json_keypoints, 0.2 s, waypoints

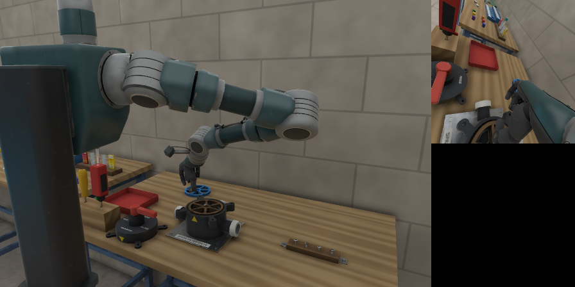R 377 -107 134, -1 0 -100, 72 69 0, 29, tips 16 16 107, 16 77 107, 6 44 74, -9 40 66, -21 39 59. Base. Camera -512 -499 538, 92 30 -24, 30 -95 -1
{"arm": {"points": [377.7, -107.3, 254.2, 359.3, -123.6, 134.2, 394.8, -89.8, 134.2], "thumb": [16.1, 16.4, 107.1], "index": [16.2, 77.4, 107.5], "middle": [6.3, 43.5, 74.0], "ring": [-9.5, 40.4, 65.6], "little": [-21.0, 39.4, 59.3]}, "base": [0.0, 0.0, 0.000]}

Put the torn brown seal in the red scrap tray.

{"arm": {"points": [364.7, -155.9, 254.9, 346.3, -172.5, 134.9, 380.4, -137.1, 134.9], "thumb": [15.7, 16.1, 106.7], "index": [16.5, 77.6, 107.4], "middle": [6.3, 43.5, 74.2], "ring": [-9.5, 39.9, 65.6], "little": [-20.7, 39.3, 59.3]}, "base": [-0.1, 0.1, 0.000]}
